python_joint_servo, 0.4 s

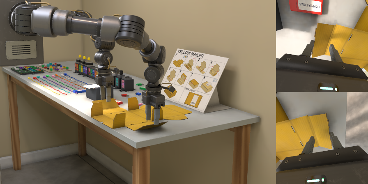R joints 86 33 -116 81 -59 3 -50, 560 -296 50, 0 6 -100, 17 -98 -6, 52. L joints 83 19 -111 97 -63 -9 -3, 490 127 51, 2 -6 -100, 17 -98 7, 52. Torso joints 846. Base. Camera -184 -1917 595, 37 90 -23, 92 -38 1
right.servo_j([1.503, 0.579, -2.030, 1.419, -1.026, 0.061, -0.879])
right.gripper.move(0.052)
left.servo_j([1.456, 0.323, -1.945, 1.685, -1.105, -0.159, -0.058])
left.gripper.move(0.052)
torso.move(0.846)
base.move(0.000, 0.000, 0.000)

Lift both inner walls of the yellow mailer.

right.servo_j([1.448, 0.594, -2.044, 1.322, -0.966, 0.100, -0.979])
right.gripper.move(0.051)
left.servo_j([1.401, 0.388, -1.964, 1.682, -1.039, -0.201, -0.139])
left.gripper.move(0.050)
